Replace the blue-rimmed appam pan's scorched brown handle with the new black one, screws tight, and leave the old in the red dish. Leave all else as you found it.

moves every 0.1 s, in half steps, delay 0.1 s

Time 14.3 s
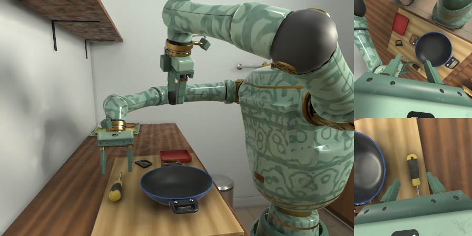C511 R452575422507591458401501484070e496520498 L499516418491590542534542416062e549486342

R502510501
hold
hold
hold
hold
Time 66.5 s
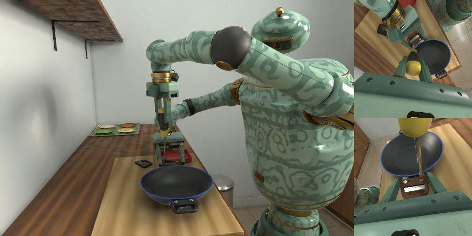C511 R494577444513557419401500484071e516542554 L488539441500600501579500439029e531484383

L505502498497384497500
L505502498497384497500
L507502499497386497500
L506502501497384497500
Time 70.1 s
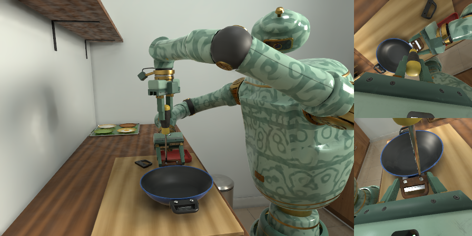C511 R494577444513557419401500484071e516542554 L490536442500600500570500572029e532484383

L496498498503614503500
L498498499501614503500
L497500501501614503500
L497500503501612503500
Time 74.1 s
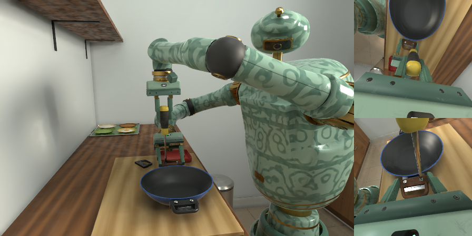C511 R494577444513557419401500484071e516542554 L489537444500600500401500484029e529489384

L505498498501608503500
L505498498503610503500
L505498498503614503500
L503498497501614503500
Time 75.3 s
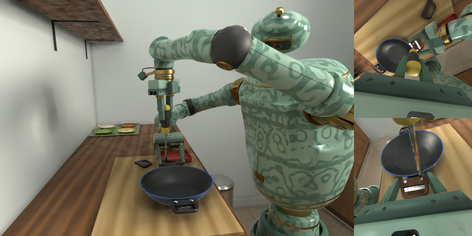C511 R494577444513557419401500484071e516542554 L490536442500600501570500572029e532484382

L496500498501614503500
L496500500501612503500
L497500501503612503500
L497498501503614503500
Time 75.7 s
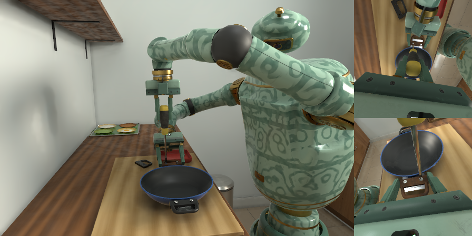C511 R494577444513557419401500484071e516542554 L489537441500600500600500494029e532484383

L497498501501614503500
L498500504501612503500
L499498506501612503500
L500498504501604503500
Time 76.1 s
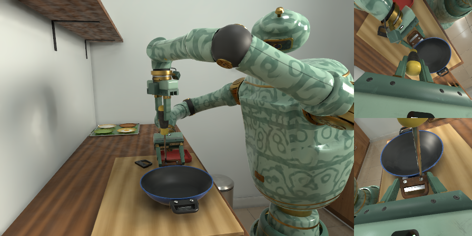C511 R494577444513557419401500484071e516542554 L488537442500600500560500420029e532483384

L499506502500566500500
L500512500500516500500
L501508498500456500500
L502502494498410499500
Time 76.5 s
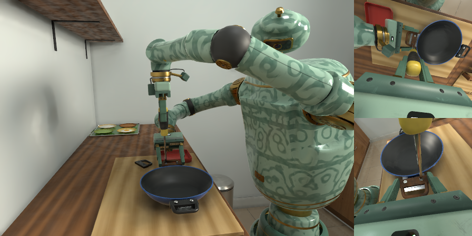C511 R494577444513557419401500484071e516542554 L488538442500600500515500401029e532484385

L504502495497390497500e496510494
L504502495497386497500
L506502496497384497500
L506502496497384497500
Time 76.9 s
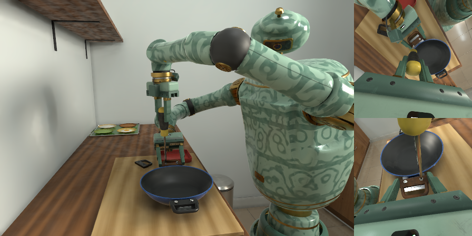C511 R494577444513557419401500484071e516542554 L488538442500600501579500439029e531485383

L507502499497386497500
L507502499497386497500
L507502499497386497500
L506502501497386497500
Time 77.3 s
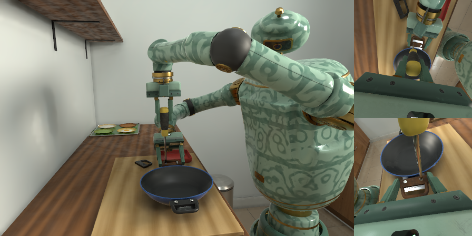C511 R494577444513557419401500484071e516542554 L489538441500600501598500521029e531485382

L506502502497386497500
L506502502497386497500
L506502502497386497500
L503502503497386497500
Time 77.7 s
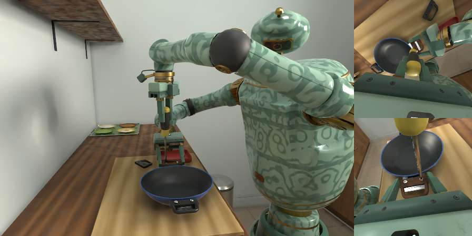C511 R494577444513557419401500484071e516542554 L490538442499600501547500588029e531486382

L502502505498384495500e493514506
L502502505498384495500
L501502503497386497500
L501502503497386497500
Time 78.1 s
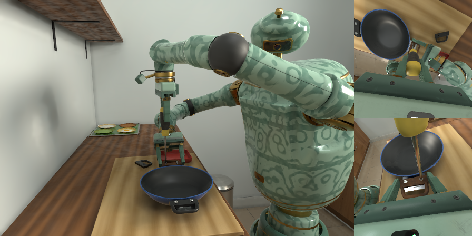C511 R494577444513557419401500484071e516542555 L490538443499600501463499593029e530488382

L499502502498386495500
L497502501498386495500
L497502501497386497500
L497502501497394497500
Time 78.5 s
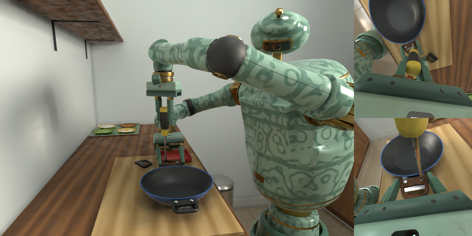C511 R494577444513557419401500484071e516542555 L489538444500600501405500532029e529489383

L500502500499434497500
hold
hold
hold
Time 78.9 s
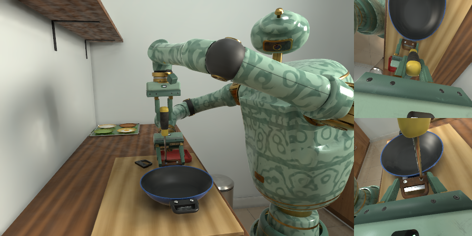C511 R494577444513557419401500484071e516542555 L489538444500600500402500482029e529490384

L503492499
L503482499500508500500
L504484500500548500500
L506492501501590503500
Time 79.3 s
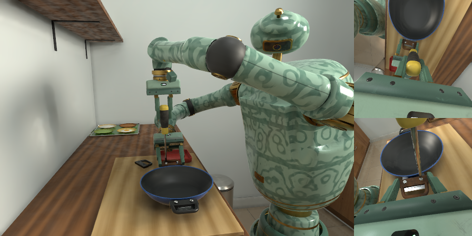C511 R494577444513557419401500484071e516542555 L489536444500600500401500490029e529489384

L504498500501608503500
L505500498501612503500
L505498498501612503500
L504498495501612503500
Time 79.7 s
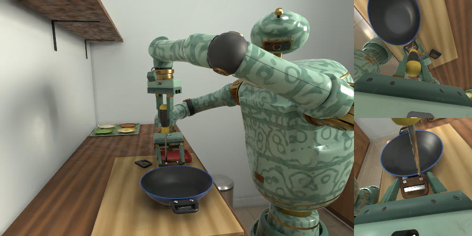C511 R494577444513557419401500484071e516542555 L490536443500600500424500565029e530487384

L504500495503614503500
L503500497503614503500
L502498496501612503500
L500498496501612503500
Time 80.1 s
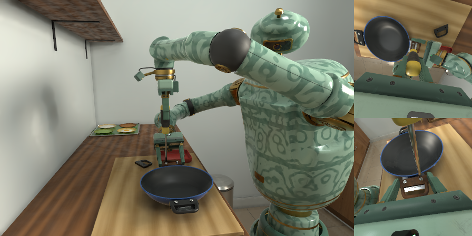C511 R494577444513557419401500484071e516542555 L490536442500600500501500600029e531486383

L500500496501612503500
L500500496502614501500
L497500497502614501500
L497500497501612503500
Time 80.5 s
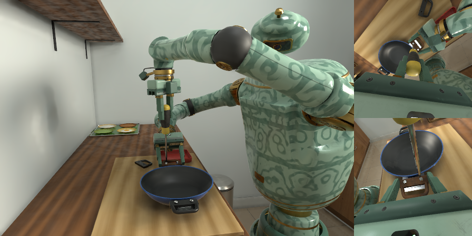C511 R494577444513557419401500484071e516542555 L490536441500600500577500564029e531484383

L496498498503614503500
L496498500503614503500
L496500500501612503500
L497500501501612503500
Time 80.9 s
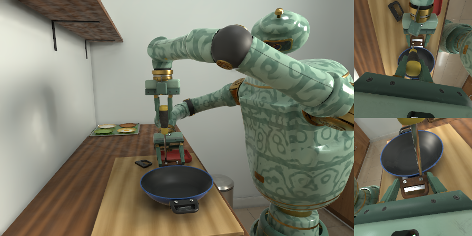C511 R494577444513557419401500484071e516542555 L489537441500600500599500483029e532484383

L498498504501614503500
L498498504501612503500
L498498504501614503500
L500500504502606501500
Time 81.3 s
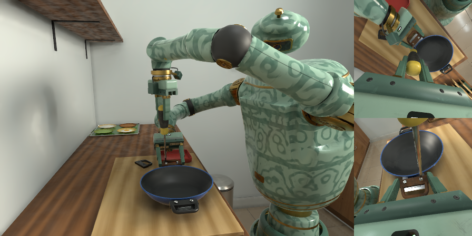C511 R494577444513557419401500484071e516542555 L488537442500600500551500414029e532483384

L501506503502566501500
L500512500500514500500
L501508498498456499500
L502502496498408499500
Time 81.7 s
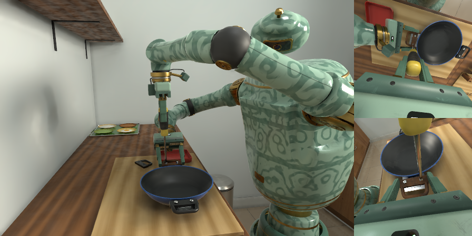C511 R494577444513557419401500484071e516542555 L488538442500600501520501402029e531484385

L504502495496390498500
L504502495497386497500
L504502495497386497500e498510490
L506502496496386498500
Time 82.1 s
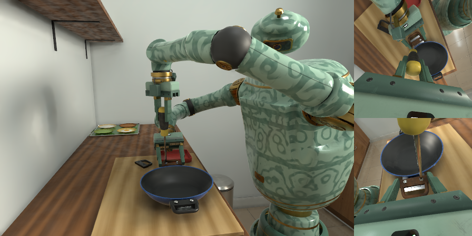C511 R494577444513557419401500484071e516542555 L488538442500600501586500449029e531484384

L508502497496386498500
L507502499497384497500
L507502499497386497500
L506502501497386497500
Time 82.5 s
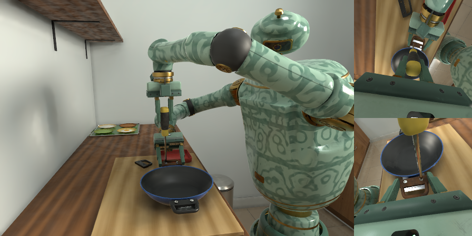C511 R494576444513557419401500484071e516543555 L489538441500600501595500531029e531486382

L506502502497384497500
L506502502497384497500
L506502502497384497500
L503502503497384497500e494512504
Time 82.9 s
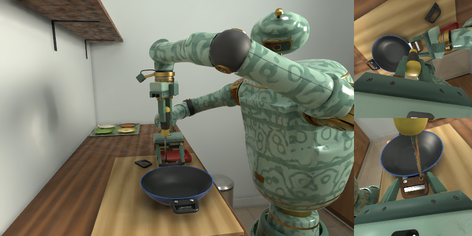C511 R494577444513557419401500484071e516543555 L490538442499600501537500593029e531486382

L503502503498386495500
L501502503498386495500
L500502504498384495500
L500502504497384497500
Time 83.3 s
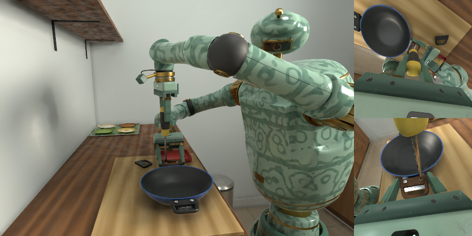C511 R494577444513557419401500484071e516543555 L490538443500600501454499589029e530488382

L499502502497386497500
L497502501497384497500
L497502501497386497500
L498502499497394497500
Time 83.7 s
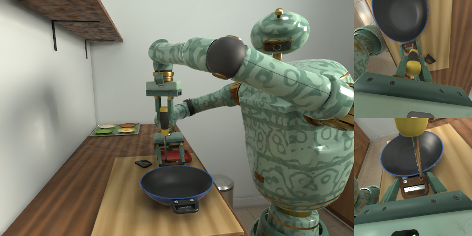C511 R494577444513557419401500484071e516543555 L489538444500600500402500522029e529489383

L498502499499432497500e496516500
hold
hold
L503502499
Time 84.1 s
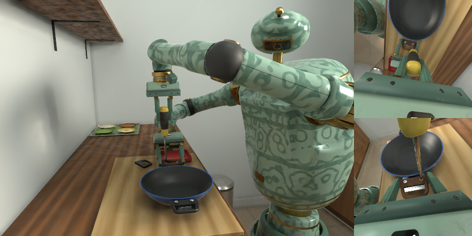C511 R494577444513557419401500484071e516542554 L488538444500600500402500482029e528491384

L503500499
L503492499
L503482499500506500500
L504484500500546500500
L506494501501590503500
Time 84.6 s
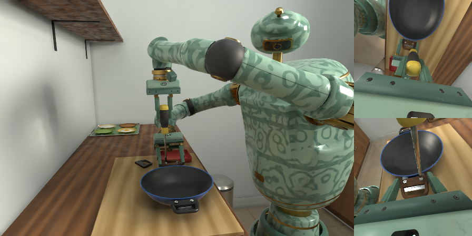C511 R494577444513557419401500484071e516542554 L489536444500600500401500489029e529490384

L504498500501610503500
L505498498501614503500
L505498498501614503500
L506498496501612503500
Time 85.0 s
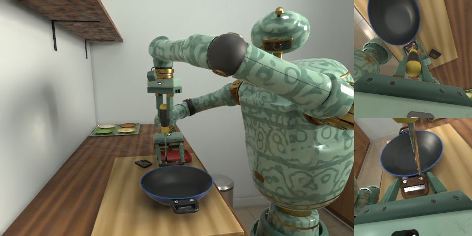C511 R494577444513557419401500484071e516542554 L490536443500600500425500566029e530488384

L504498495503612503500
L502500494504612502500
L500500496501612503500
L500500496501614503500
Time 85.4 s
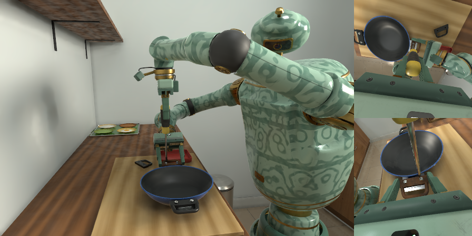C511 R494577444513557419401500484071e516542554 L490536442500600500501500600029e531486383

L502500496501614503500
L500498496501612503500
L497498497503612503500
L496500498504612502500
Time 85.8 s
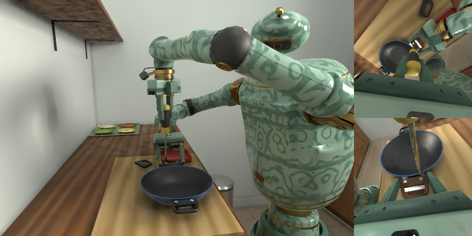C511 R494577444513557419401500484071e516542554 L490536441500600500577500564029e531485382

L496500498502614501500
L496498500501614503500
L497498501501612503500
L497500501501612503500
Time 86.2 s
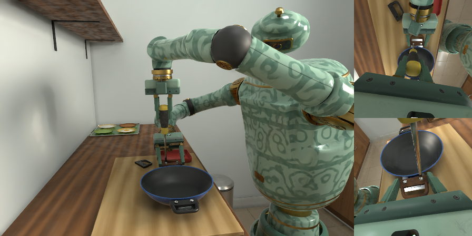C511 R494577444513557419401500484071e516542554 L489536441500600500599500483029e532484383

L497500503503614503500
L498500504501612503500
L500498504501614503500
L500498504501606503500
